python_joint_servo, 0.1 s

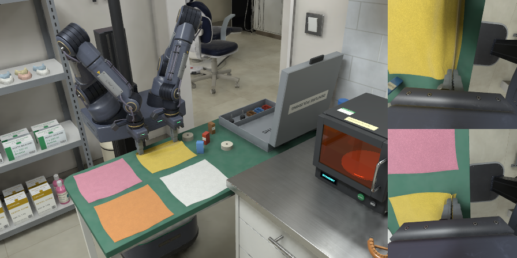R joints -6 36 9 125 -47 34 -34, 351 -129 16, -1 0 -100, -100 0 1, 3. L joints -23 44 6 118 -40 36 -26, 351 37 16, -1 1 -100, -100 0 1, 3. Torso joints 532. Base. Camera 1568 -577 804, -76 44 -48, 54 84 -6
right.servo_j([-0.107, 0.624, 0.153, 2.183, -0.824, 0.600, -0.587])
right.gripper.move(0.003)
left.servo_j([-0.409, 0.763, 0.106, 2.062, -0.693, 0.620, -0.447])
left.gripper.move(0.003)
torso.move(0.532)
base.move(0.000, 0.000, 0.000)

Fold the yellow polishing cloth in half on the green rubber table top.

right.servo_j([-0.061, 0.613, 0.206, 2.130, -0.736, 0.693, -0.676])
right.gripper.move(0.004)
left.servo_j([-0.359, 0.754, 0.158, 2.009, -0.630, 0.712, -0.524])
left.gripper.move(0.005)
